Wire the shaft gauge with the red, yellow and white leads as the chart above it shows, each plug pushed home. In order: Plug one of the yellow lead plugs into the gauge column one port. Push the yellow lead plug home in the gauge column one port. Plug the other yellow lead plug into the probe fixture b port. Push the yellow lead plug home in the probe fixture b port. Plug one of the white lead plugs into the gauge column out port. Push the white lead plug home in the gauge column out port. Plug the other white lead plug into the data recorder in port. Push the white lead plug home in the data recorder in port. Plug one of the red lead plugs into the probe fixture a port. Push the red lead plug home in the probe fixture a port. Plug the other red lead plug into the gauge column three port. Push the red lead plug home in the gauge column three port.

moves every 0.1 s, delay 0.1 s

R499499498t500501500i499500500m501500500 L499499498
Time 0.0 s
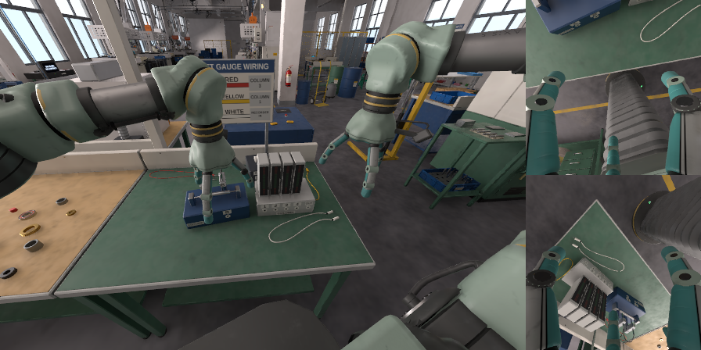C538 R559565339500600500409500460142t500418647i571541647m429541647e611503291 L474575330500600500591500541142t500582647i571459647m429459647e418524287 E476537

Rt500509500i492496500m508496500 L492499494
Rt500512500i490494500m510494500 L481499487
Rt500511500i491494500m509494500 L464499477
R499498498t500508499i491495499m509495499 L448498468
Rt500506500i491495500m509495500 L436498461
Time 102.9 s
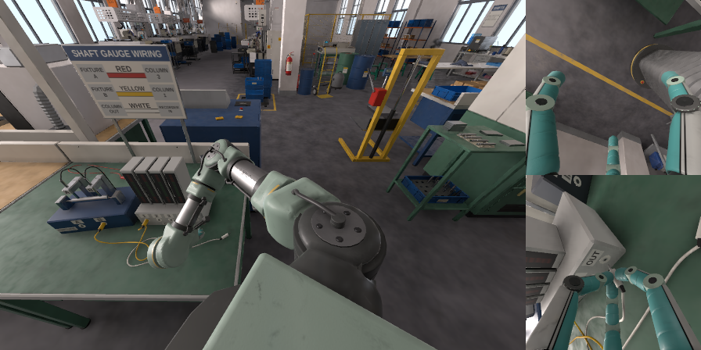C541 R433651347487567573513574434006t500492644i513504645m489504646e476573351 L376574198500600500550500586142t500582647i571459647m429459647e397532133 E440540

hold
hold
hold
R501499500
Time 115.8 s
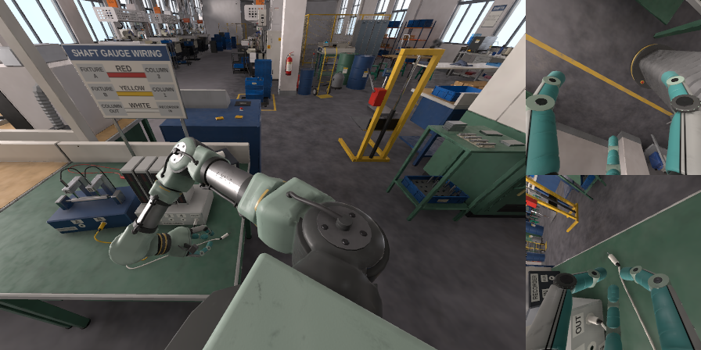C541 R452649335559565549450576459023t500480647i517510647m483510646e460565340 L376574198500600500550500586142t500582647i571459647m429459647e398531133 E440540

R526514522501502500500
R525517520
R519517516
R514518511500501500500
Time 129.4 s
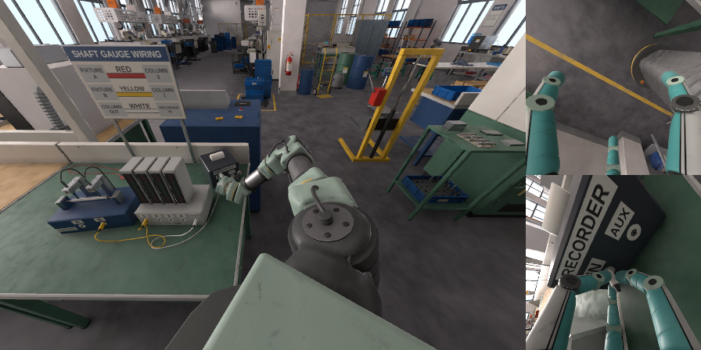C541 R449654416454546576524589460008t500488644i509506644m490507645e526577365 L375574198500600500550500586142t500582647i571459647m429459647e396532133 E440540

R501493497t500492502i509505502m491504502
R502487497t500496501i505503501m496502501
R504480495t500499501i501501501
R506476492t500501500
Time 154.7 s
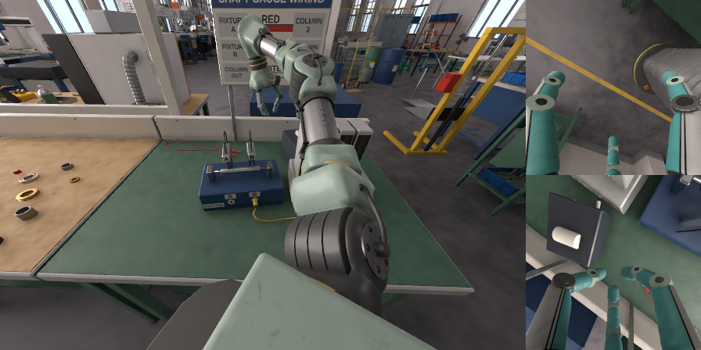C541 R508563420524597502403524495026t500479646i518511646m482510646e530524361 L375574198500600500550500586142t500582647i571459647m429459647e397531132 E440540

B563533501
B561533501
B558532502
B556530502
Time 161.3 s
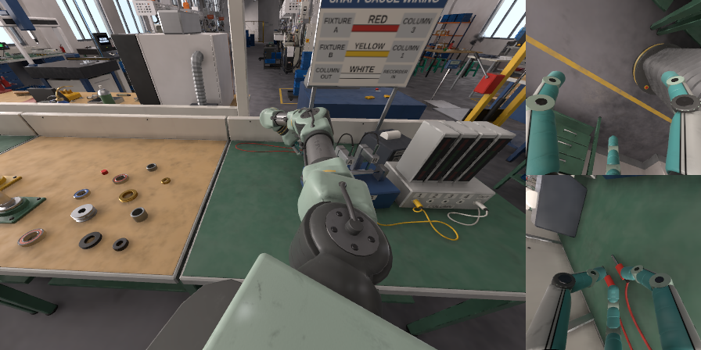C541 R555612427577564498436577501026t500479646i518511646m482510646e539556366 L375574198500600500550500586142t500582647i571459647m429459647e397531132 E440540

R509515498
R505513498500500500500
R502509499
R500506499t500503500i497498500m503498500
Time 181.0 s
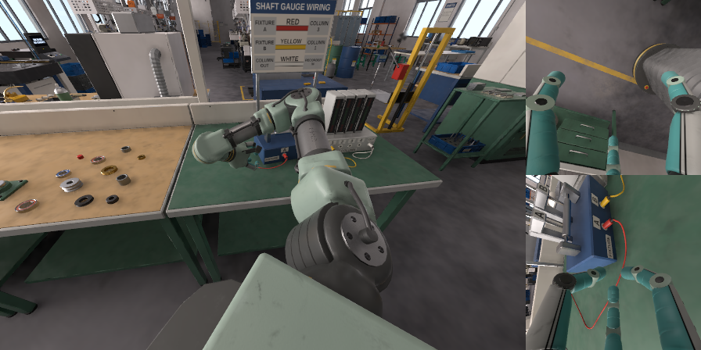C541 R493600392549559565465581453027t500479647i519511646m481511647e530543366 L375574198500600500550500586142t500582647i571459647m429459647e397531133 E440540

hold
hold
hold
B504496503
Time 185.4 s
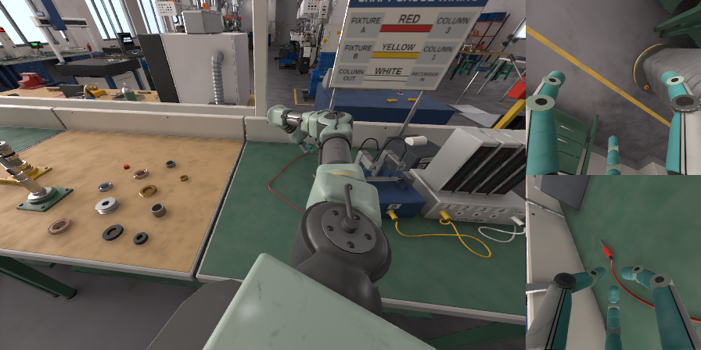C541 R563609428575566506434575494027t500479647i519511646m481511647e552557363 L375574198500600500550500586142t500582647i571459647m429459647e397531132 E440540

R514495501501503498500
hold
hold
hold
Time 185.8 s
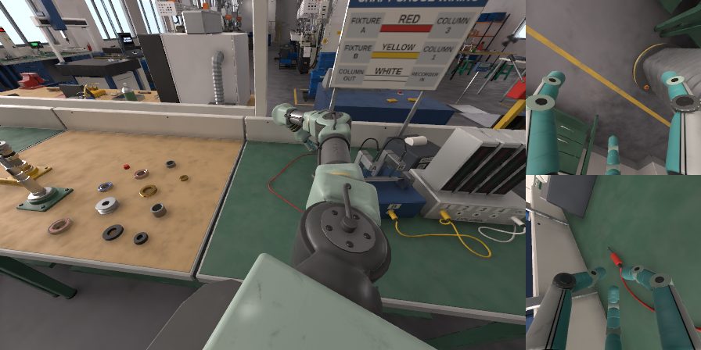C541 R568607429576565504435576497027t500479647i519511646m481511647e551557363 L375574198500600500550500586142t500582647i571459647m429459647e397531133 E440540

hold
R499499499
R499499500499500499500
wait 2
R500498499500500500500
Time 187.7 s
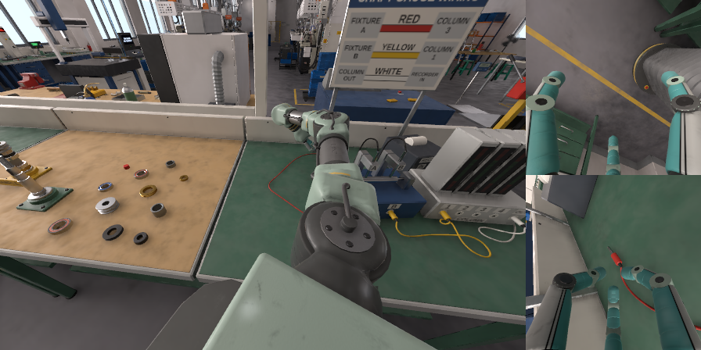C541 R567607429577564503436577497027t500479647i519511646m481511647e550557363 L375574198500600500550500586142t500582647i571459647m429459647e397531133 E440540

R524507498
R530510498500501500500
R532514499
R530516499
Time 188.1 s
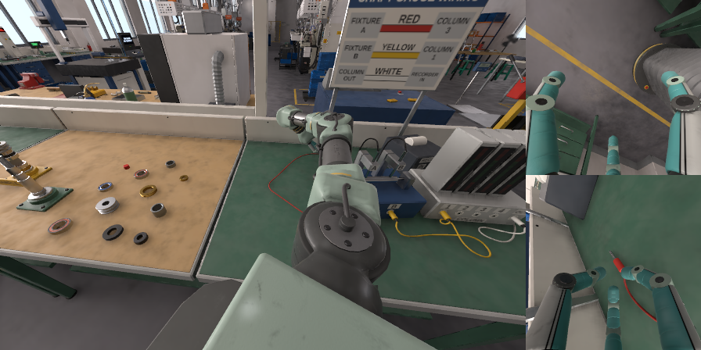C541 R574610429577564503436577497027t500479647i519511646m481511647e553558363 L375574198500600500550500586142t500582647i571459647m429459647e397531133 E440540

R523517499
R516516499
R509515499
R504512498
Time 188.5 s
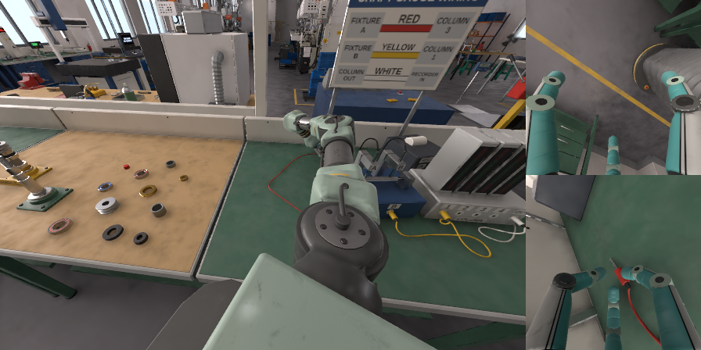C541 R580615429577564502436577497027t500479647i519511646m481511647e554559362 L375574198500600500550500586142t500582647i571459647m429459647e397531133 E440540

R501509498
R500506498t500505500i497498500m504498500
R499504499t500506500i491495500m505497500
R499502499t500506500
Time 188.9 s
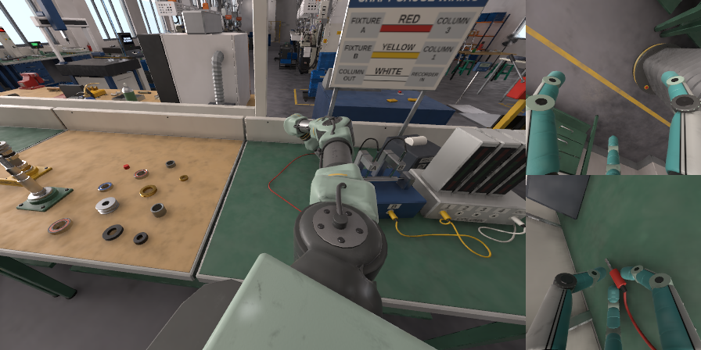C541 R581619429577564502436577498026t500480647i518511646m482511647e554560362 L375574198500600500550500586142t500582647i571459647m429459647e397531133 E440540

R499502499t500506500i496497500m505497500
R499501499t500502499i498499499m503500499
Rt500504498i494498497m507498497
Rt500504497i491497495m509498495
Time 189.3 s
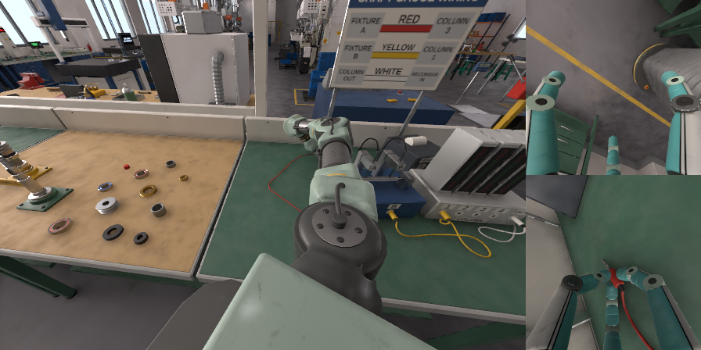C541 R581620429577564502436577498013t500487647i513506647m485506647e553561363 L375574198500600500550500586142t500582647i571459647m429459647e397531133 E440540

R500499498
R500499498
hold
hold
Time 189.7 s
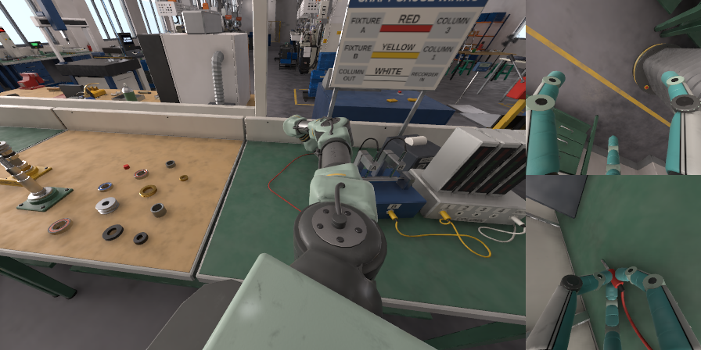C541 R581620429577564502436577498010t500489645i513505646m486505645e553561362 L375574198500600500550500586142t500582647i571459647m429459647e397531133 E440540

R500496499
R500492499
R500484499
R501478498
R501480498
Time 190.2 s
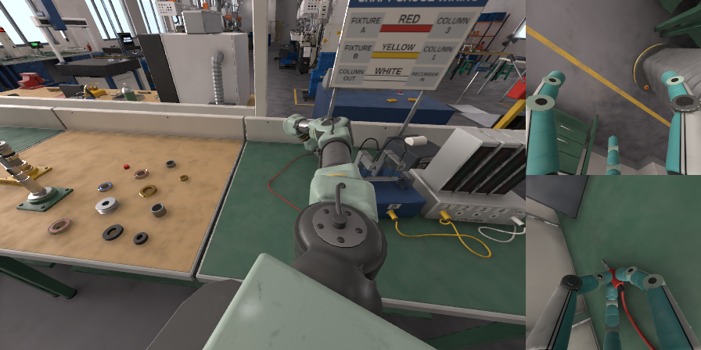C541 R581619429577564502436577498010t500489645i513505646m486505645e554561362 L375574198500600500550500586142t500582647i571459647m429459647e397531132 E440540

R501486498
hold
hold
hold
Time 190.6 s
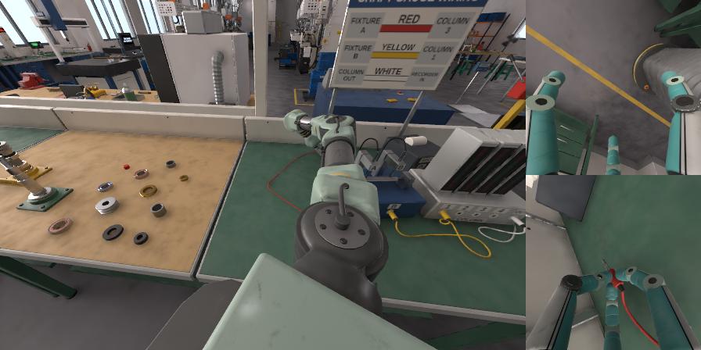C541 R581614429577564502436577497010t500489645i513505646m486505645e555559362 L375574198500600500550500586142t500582647i571459647m429459647e397531133 E440540

R489492500501499500500
R477485501501498500500
R459476502501495500500i491499496e489491505
R446471501500493500500
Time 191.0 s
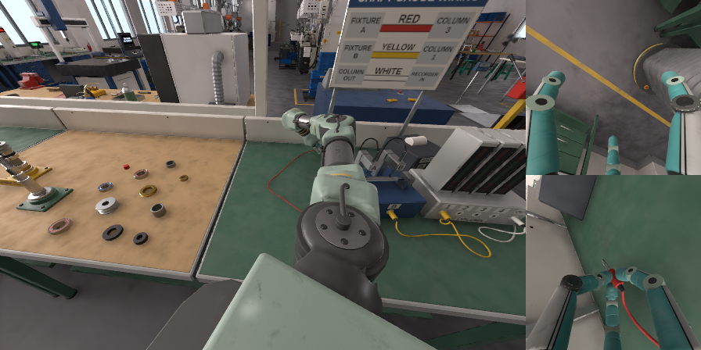C541 R577612429577564504436577497010t500489645i513505646m486505645e555559362 L375574198500600500550500586142t500582647i571459647m429459647e396531133 E440540

R436469499500490500500
R431469497500487500500
R429471493500485500500
R428473490500484500500
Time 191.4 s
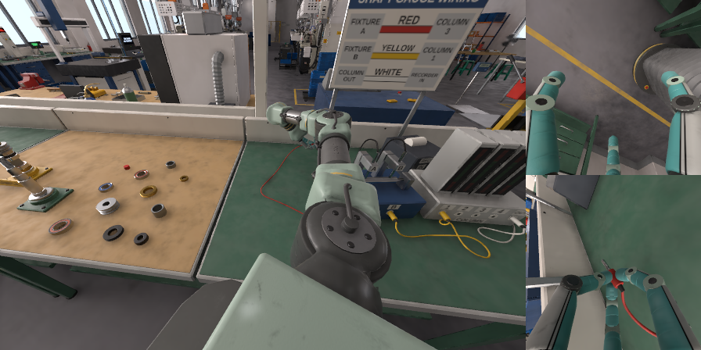C541 R559604430576564511436577491010t500490645i512505646m486505646e551557363 L375575198500600500550500586142t500582647i571459647m429459647e397532132 E440540

R428475486500482500500
R428477482500481500500e482489503
R429480477500480500500e483486503
R430482473500479500500
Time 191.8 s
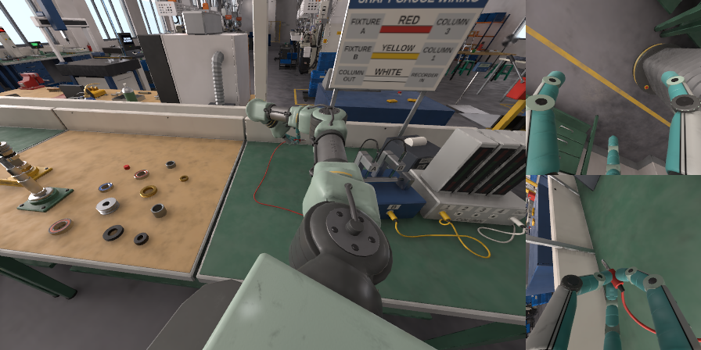C541 R537597427572564525439577479010t500490645i512505646m486505646e547554364 L375575198500600500550500586142t500582647i571459647m429459647e397532132 E440540

R432484467500478501500m509499497
R434487462500476501500t500501500
R438490456500476501500e486482501
R442492451499475500500m509498496
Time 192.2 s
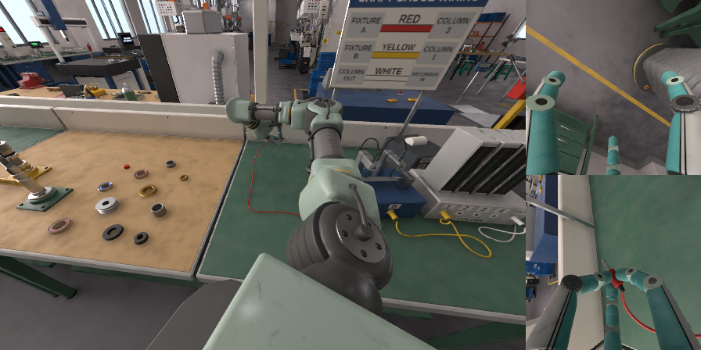C541 R516593418564565542445576466010t500490645i512505646m486506646e543549365 L375574198500600500550500586142t500582647i571459647m429459647e397531133 E440540

R450494450499478500500
R459496452499480500500
R470498460499484501500
R479499468499488501500
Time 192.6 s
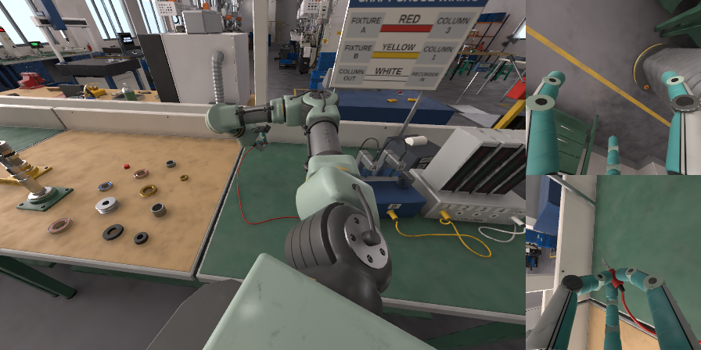C541 R502591406554565554454576455010t500490645i513505646m486505646e539544365 L375574198500600500550500586142t500582647i571459647m429459647e397531133 E440540

R488499479
R494499488499496500500
hold
hold
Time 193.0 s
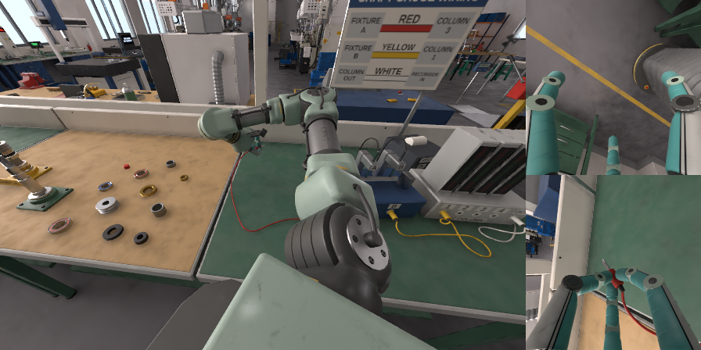C541 R496591398547565559459576449010t500490645i513505646m486505646e538542365 L375574198500600500550500586142t500582647i571459647m429459647e397531133 E440540

R501498499500500500500
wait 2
Ri491499496 B496504498
B490511494
B482520490
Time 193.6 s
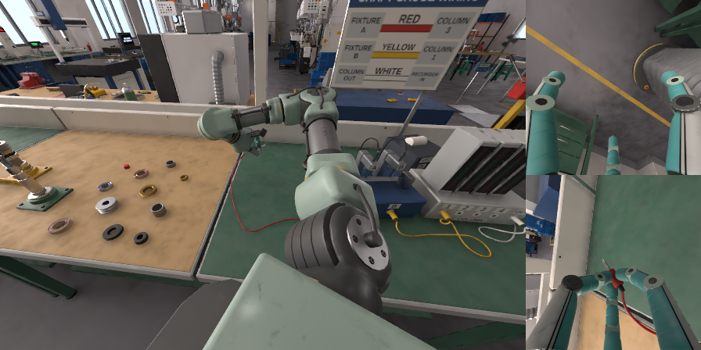C541 R496591398547566559459576449010t500490645i513505646m486505646e538541365 L375574198500600500550500586142t500582647i571459647m429459647e397531132 E440540

B475529486
B468537482
B463544479
B459549476
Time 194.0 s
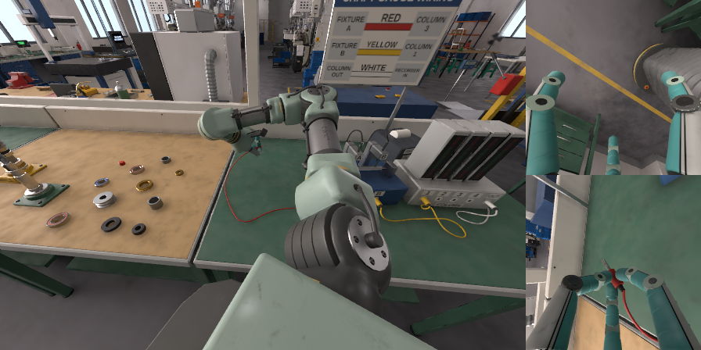C541 R496591397547566559459575449010t500490645i513505646m486505646e538541364 L376574197500600500550500586142t500582647i571459647m429459647e397531131 E440540

Ri490499496 B455553474
R500499499 B453555473
B452556473
B453556473
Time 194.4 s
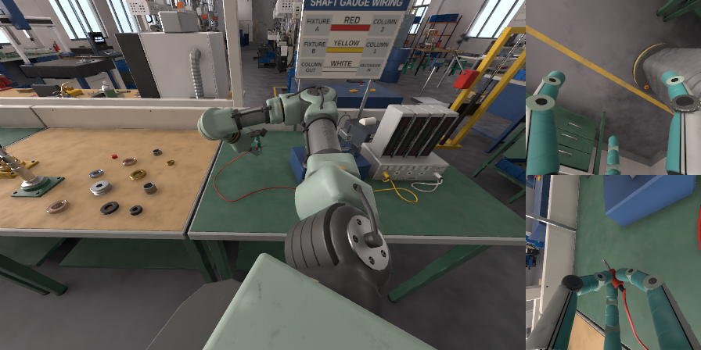C541 R496591398547565559459576449010t500490645i512505646m486505646e538541365 L375574198500600500550500586142t500582647i571459647m429459647e397531132 E440540

B454554473
B457551475
B460546478
B466540481
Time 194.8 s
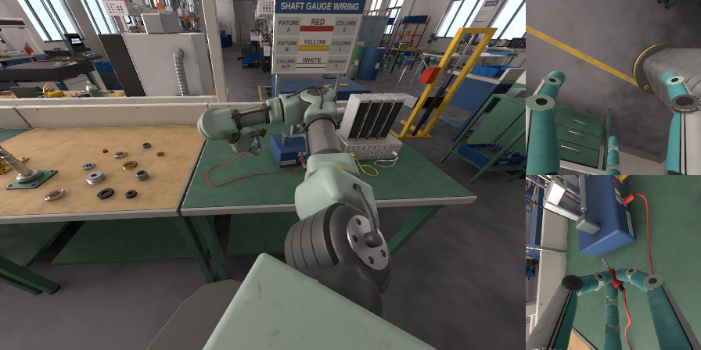C541 R496591399547565559459576449010t500490645i512506646m486505646e539542362 L375574198500600500550500586142t500582647i571459647m429459647e396531131 E440540

B472532484
B479524487
B486515492
B494507497
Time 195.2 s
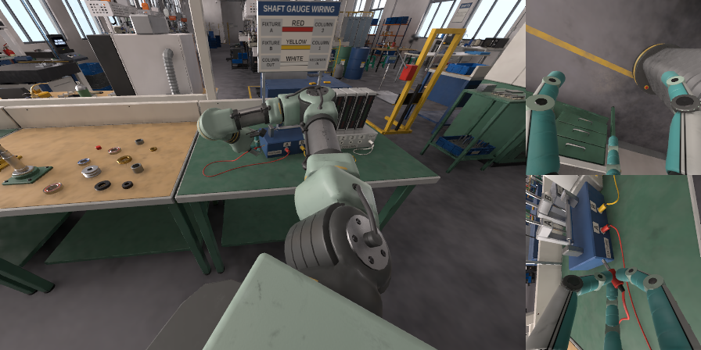C541 R495591399547565559459576449010t500490645i512506646m486506646e537542367 L375574198500600500550500586142t500582647i571459647m429459647e396531134 E440540

hold
hold
Rm510499496
hold
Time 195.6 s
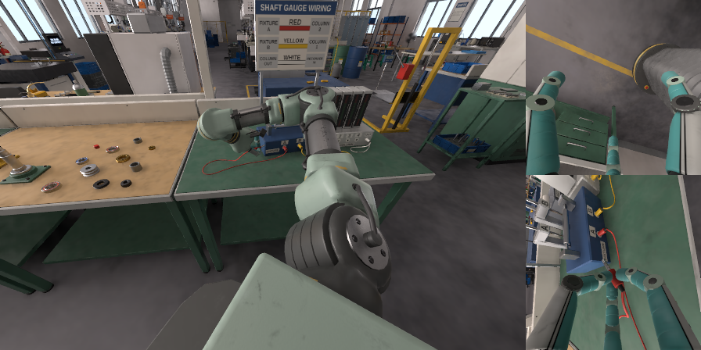C541 R495591399547565559459576449010t500490645i512505646m486506646e537542366 L375574198500600500550500586142t500582647i571459647m429459647e397531133 E440540

Rt500500499
Rm509498496
hold
Rt500502500i492497496m508498497
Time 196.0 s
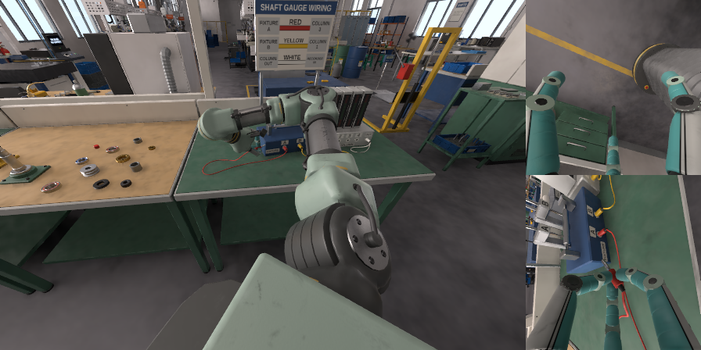C541 R496591398547565559459576449010t500490644i513506646m487506646e538541365 L375574198500600500550500586142t500582647i571459647m429459647e397531133 E440540

hold
hold
Rt500501499 L501499499
hold
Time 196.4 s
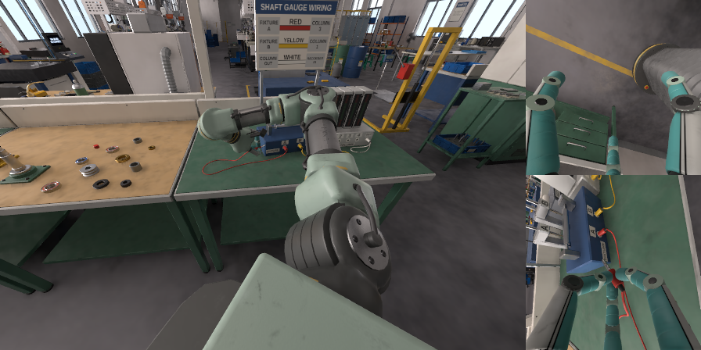C541 R496591398547565559459576449010t500490645i513505646m486506646e538541365 L375574198500600500550500586142t500582647i571459647m429459647e397531133 E440540

Ri491498496
hold
Ri491499496 B495496499
B487488498
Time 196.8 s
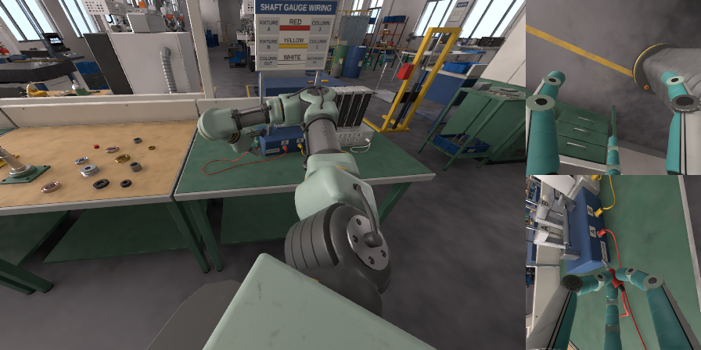C541 R496591398547565559459576449010t500490644i513505646m486506646e538541365 L375574198500600500550500586142t500582647i571459647m429459647e397531133 E440540

B476479497
B467471496
Rm508497496 B458464494
B452459493
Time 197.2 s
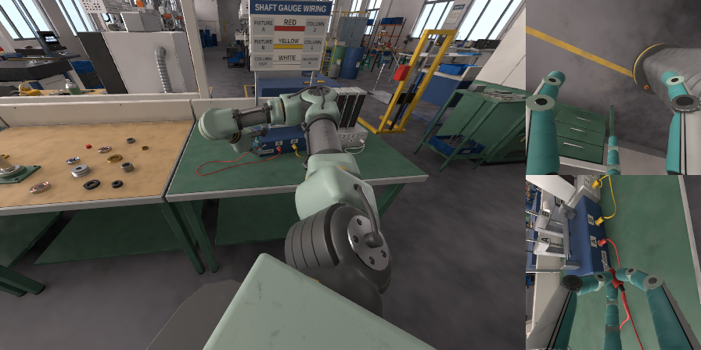C541 R497591398548565559459576449010t500490644i513505646m486506646e544542366 L376575198501600500550499586142t500582647i571459647m429459647e402531134 E440540

B448456493
Rm508498496 B447454493
B448454493
B451457493
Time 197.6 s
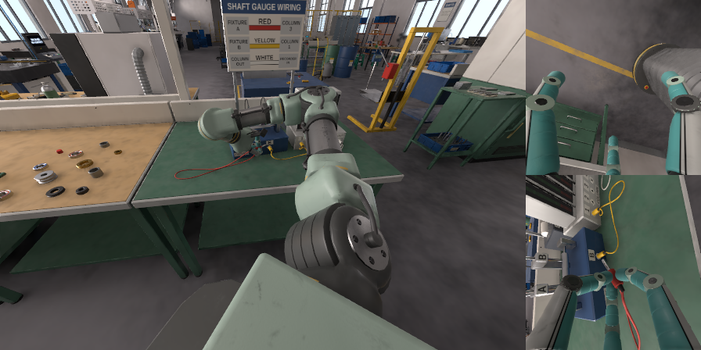C541 R496591398547565559459576449009t500490644i513505646m486505646e538541365 L375574198500600500550500586142t500582647i571459647m429459647e397531133 E440540

B455462494
B462467494
Rm508499497 B470474496
B480483497
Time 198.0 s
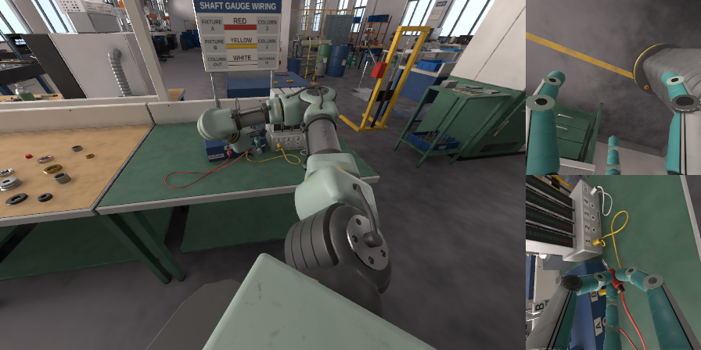C541 R495592398547566559459575449009t500490644i513505646m486505646e536541365 L375574198500600500550500586142t500582647i571459647m429459647e396531132 E440540

B490492499
hold
Ri491500496
Rm509498496
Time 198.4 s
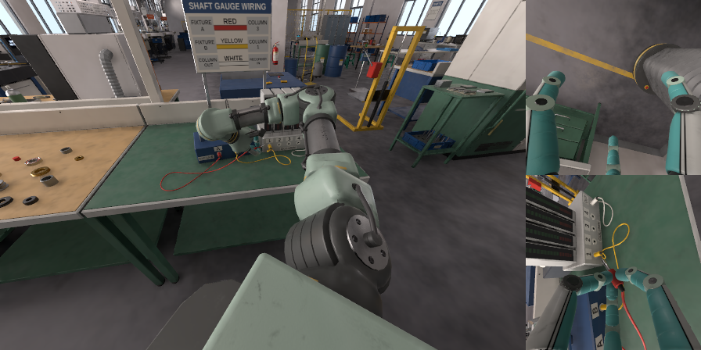C541 R494591398547566559459576449010t500490644i513505646m486506646e535541365 L374574198500600500550500586142t500582647i571459647m429459647e396531133 E440540

hold
hold
hold
hold
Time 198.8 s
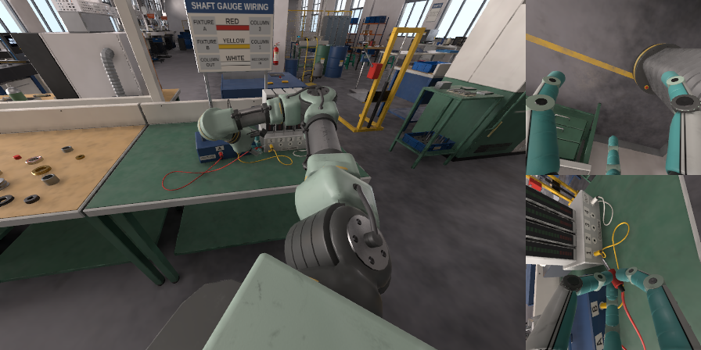C541 R496591398547565559459576449010t500490644i512506646m486506646e538541365 L375574198500600500550500586142t500582647i571459647m429459647e397531133 E440540

hold
R509500501500495500500m509499496
R521502504500490500500
R537505508500483500500 L502498499
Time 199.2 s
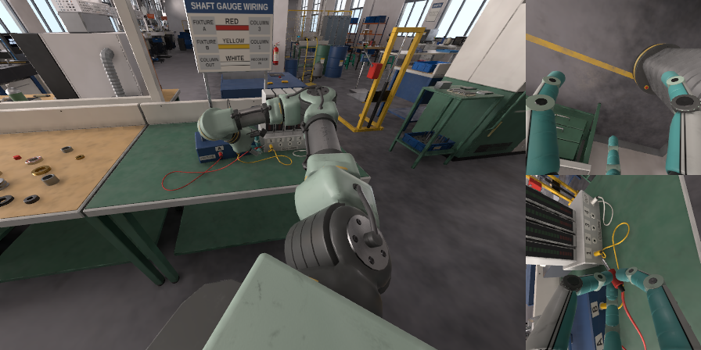C541 R496591398547565559459576449010t500490644i513506646m486506646e538542365 L375574198500600500550500586142t500582647i571459647m429459647e397531133 E440540

R548507512500478500500
R554509516501475500500
R555510519501473500500
R553511521502472500500
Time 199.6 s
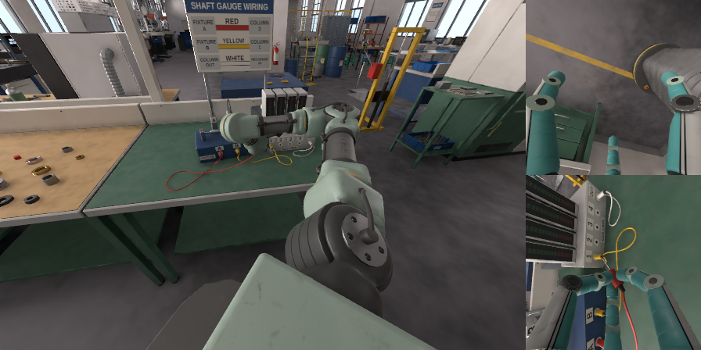C541 R507594402534566567470575441010t500491644i513506646m486506646e557553361 L375574198500600500550500586142t500582647i571459647m429459647e397531133 E440540

R551513522502471499500e577542448
R549515525502470499500e570544443
R547517527502470499500e559545442
R545520531502470500500e548542444
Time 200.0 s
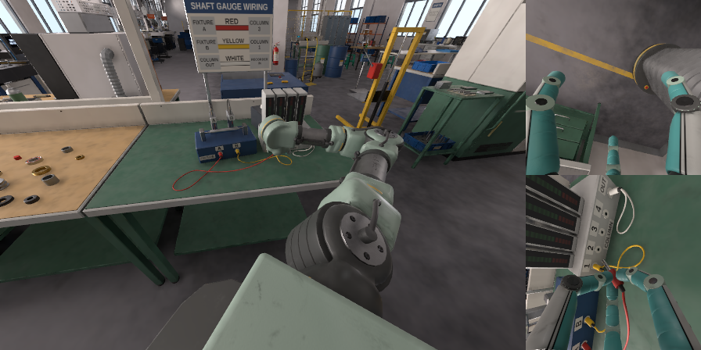C541 R522598409514566574487575435010t500491644i513506646m486506646e581565347 L375574198500600500550500586142t500582647i571459647m429459647e397531133 E440540

R542522534502470500500e537534451
R537522536502473500500e524525464
R530521536502477500500
R520517532502484500500
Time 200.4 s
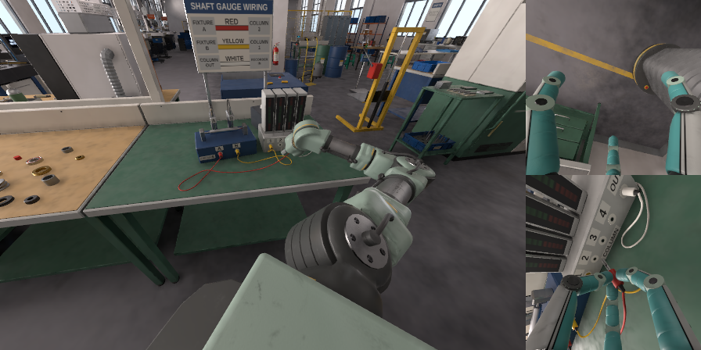C541 R534605418492566575507575435010t500491644i513506646m486506646e594576332 L375574198500600500550500586142t500582647i571459647m429459647e396531133 E440540

R511514526502490500500
R504508517
hold
hold
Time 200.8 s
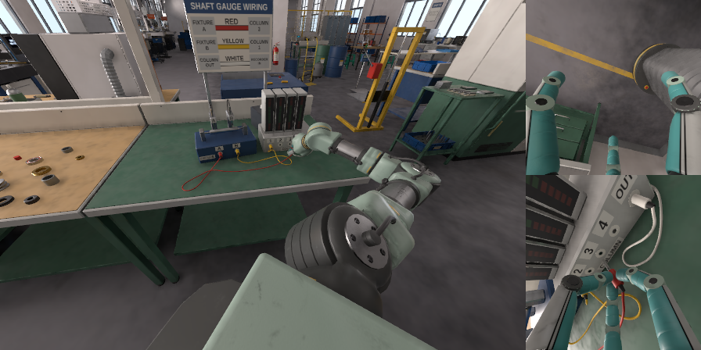C541 R538610427481564574516577438010t500491644i513506646m486506646e595577330 L375574198500600500550500586142t500582647i571459647m429459647e396531133 E440540

hold
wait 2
R501499499500499501500
hold
hold
